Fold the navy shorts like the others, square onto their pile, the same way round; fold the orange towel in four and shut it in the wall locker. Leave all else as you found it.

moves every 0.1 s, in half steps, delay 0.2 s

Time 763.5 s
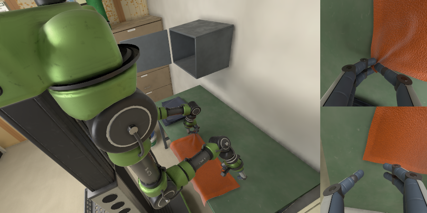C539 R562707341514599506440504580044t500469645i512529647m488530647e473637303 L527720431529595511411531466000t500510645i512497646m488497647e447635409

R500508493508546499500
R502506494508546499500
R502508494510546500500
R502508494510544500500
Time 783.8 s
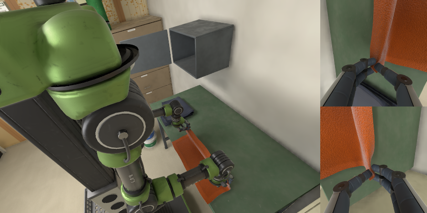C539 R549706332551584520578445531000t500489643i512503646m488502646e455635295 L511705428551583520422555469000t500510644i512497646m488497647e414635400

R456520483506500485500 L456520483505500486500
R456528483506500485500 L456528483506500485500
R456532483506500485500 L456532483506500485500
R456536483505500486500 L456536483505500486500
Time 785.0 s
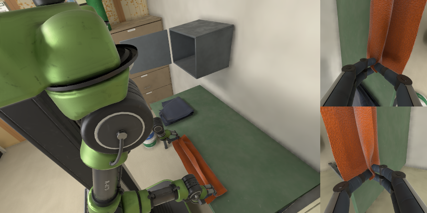C539 R528720324569567528562425524000t500489643i512503646m488502647e431626286 L491720420569567527438575476000t500510644i512497646m488497647e389627398

R488514493501500496500 L486514495501500496500
hold
hold
hold
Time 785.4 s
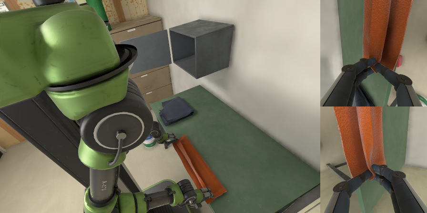C539 R525723323571564528560423523000t500489643i512503646m488502647e430626286 L488723419571564528440577476000t500510644i512497646m488497647e387626400

R500500500
hold
L503500500
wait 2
R500500500
hold
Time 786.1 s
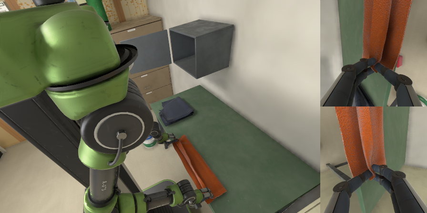C539 R525723323572564528560423523000t500489643i512503646m488502647e430626286 L488723419571564528440577476000t500510644i512497646m488497647e387626400

L500500500
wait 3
R496504499 L496504499
R492506497501500498500 L492508497501500498500
R488510496 L488510496
R485512494502500497500 L485512494502500497500
R483514493 L483514493
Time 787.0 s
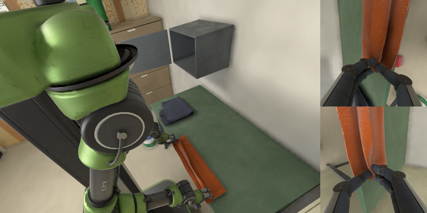C539 R525724322572564528559423523000t500489643i512503646m488502647e429625286 L487724419572564528441577477000t500510644i512497646m488497647e387626400

R483514493 L483514493501500496500
R486512495500500497500 L485512494
R488510496500500497500 L486510495
R492508497 L492508497
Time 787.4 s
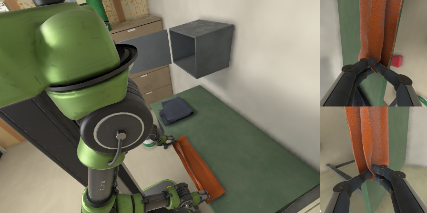C539 R522726321573563529558422523000t500489643i512503646m488502647e428625286 L485726417573562529442578477000t500510644i512497646m488497647e386625402

hold
hold
L500500500
hold
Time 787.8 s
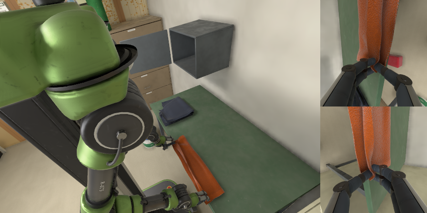C539 R521727321573562529557421523000t500489643i512503646m488502647e428625285 L483727417573562529443579477000t500510644i512497646m488497647e386625403

hold
hold
hold
R503500500
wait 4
R502498501t500519490i500485491m500484490 L502498501t500479488i500516491m500517490
R503498502t500508497i500497497m500497496 Lt500491495i500503496m500504495
R504496501t500494501i500512500m500513499 L504496501t500507500i500488500m500488499
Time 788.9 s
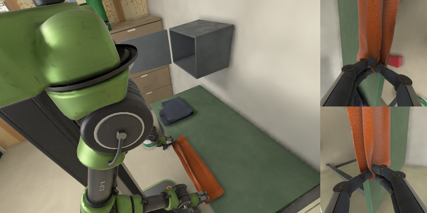C539 R521727321573562529557421523000t500489643i512503646m488502647e428625285 L483727417573562529443579477000t500510644i512497646m488497647e385625403

R504496501t500489503i500517501m500518501 L504496501t500513501i500483500m500483500
R504496501t500487503i500517501m500518501 L506494502501500498500t500515502i500483501m500483501
R503496502t500492502i500510501m500511501 Lt500508502i500489501m500490501
R498498499i500503500m500504500 L497498500t500504501i500496501m500497500
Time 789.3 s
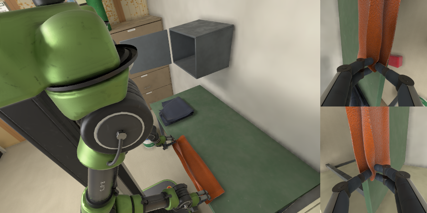C539 R522727321573562529557421523010t500485644i512512646m488512646e428625285 L484727417573562529443579477010t500515644i512488646m488488646e385625403

R491500496t500496501 L491500499
R484500491m500499500 L484500495499500502500t500503501i500501500
R479500487t500497500 L476500495
R478498486500500503500t500500499 L474498496499500504500t500501500
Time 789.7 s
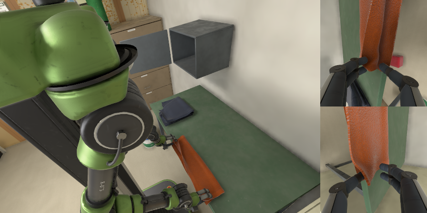C539 R521726321573562529557421523026t500479646i512522647m488522647e428624285 L483726417574561529443579477026t500521645i512478647m488478646e385625403

R478498486499500504500t500501500 L475498497t500499500
R482496487 L478496496499500504500
R487496488496500505500t500501500 L481496499498500506500
R488490486497500508500 L483488500497500508500
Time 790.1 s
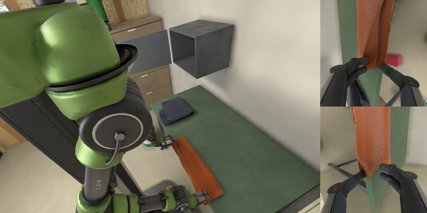C539 R518726319572563529558422523028t500477645i512521647m488521647e424623287 L479726416572563529442578477027t500523646i512479647m488479646e382623404

R491480486496500509500 L483480503496500509500
R493468485497500510500 L486468505496500509500
R495460486496500512500 L488462506495500511500
R497462490496500512500 L491462506496500512500
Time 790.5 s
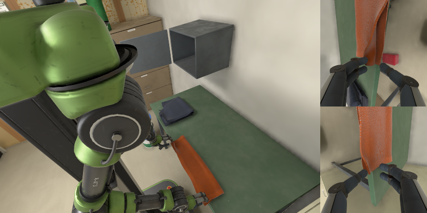C539 R515724316570566527562425524027t500478645i512521647m488521647e420621291 L476724416569567527438575476027t500522646i512479647m488479646e379621400

R499468492496500509500 L495468504496500509500
L498480503498500506500
hold
hold
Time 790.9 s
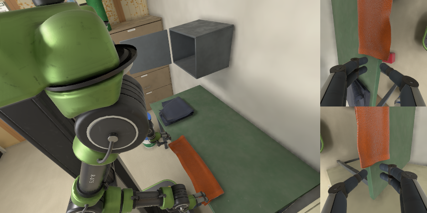C539 R514718315565571526566430526027t500478645i512521647m488521647e418620293 L474718417565571526434570474027t500522646i512479647m488479646e378620395

R500498500
hold
hold
hold
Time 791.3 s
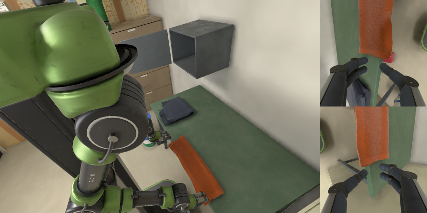C539 R514718314565571526567430526027t500478645i512521647m488521647e418620293 L474717417565572525433570474027t500522646i512479647m488479646e378620394

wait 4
R503500500
hold
hold
hold
R502500501500500503500t500493500i500506500m500507500
R505498504500502503500t500491500i500509500m500509500
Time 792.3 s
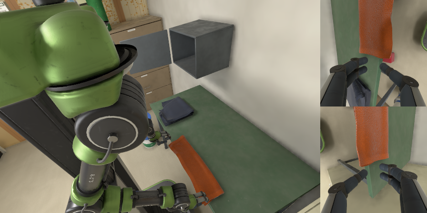C539 R515717314565571526566430526027t500478645i512521647m488521647e418620293 L474717417565572526433570474027t500522646i512479647m488479646e378620395

R509496509501504506500
R512494514504506508500i500504500
R519492519506510512500
R522490521507512515500
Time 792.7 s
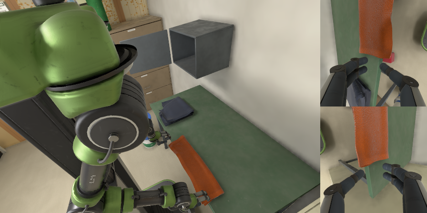C539 R516717315564573525569432524043t500469645i512530647m488529647e419621291 L474717417565572526433570474027t500522646i512479647m488479646e378620395

R525490523508516516500
R525490523509518519500
R523492522510520520500
R523492519510522520500
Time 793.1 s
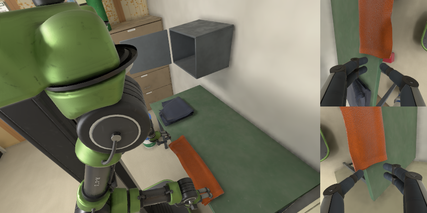C539 R519715319559577523576437515044t500469645i512530647m488530647e425624290 L474717417565572526433570474027t500522646i512479647m488479646e378620395

R521496515512524521500
R521498513512526521500
R521498513513528522500
R519498511512530524500
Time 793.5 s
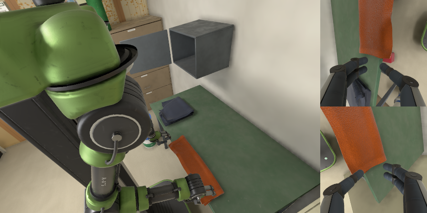C539 R523715322552583520585447500044t500469645i512530647m488530647e431627292 L474717417565572526433570474027t500522646i512479647m488479646e378620395

R519498511512534524500
R517500510511536525500
R516500509511538525500
R517498507511540525500
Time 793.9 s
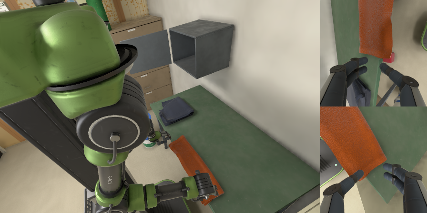C539 R525714323545587518589458483044t500469645i512530647m488530647e435629294 L474717417565572526433570474027t500522646i512479647m488479646e378620395

R514498505511540523500
R511500505511540523500
R511500505509538521500
R509500504507538520500
